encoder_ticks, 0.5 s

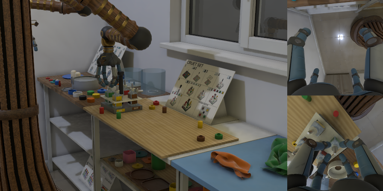R joints 21 52 -102 107 50 -91 0, 453 88 153, 0 0 -100, 0 100 0, 46, tips 0 -33 178, 33 0 179, 0 33 178, -34 0 179. L joints 20 68 101 131 -66 -97 -21, 111 655 309, 0 0 -100, 66 -75 0, 195, tips 0 110 179, 110 0 179, 0 -110 179, -110 0 179. Torso joints 560. Base. Camera -548 -2062 698, 48 84 -25, 87 -49 0
2286,2637,884,3270,2615,1008,2052,46,0,-33,178,33,0,179,0,33,178,-34,0,179,2281,2821,3193,3534,1295,950,1814,195,0,110,179,110,0,179,0,-110,179,-110,0,179,560,0,0,2048

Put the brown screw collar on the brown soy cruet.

2285,2689,952,3357,2690,925,2089,46,0,-33,178,33,0,178,0,33,178,-34,0,179,2281,2822,3192,3535,1294,949,1814,195,0,110,179,110,0,179,0,-110,179,-110,0,179,559,0,0,2048
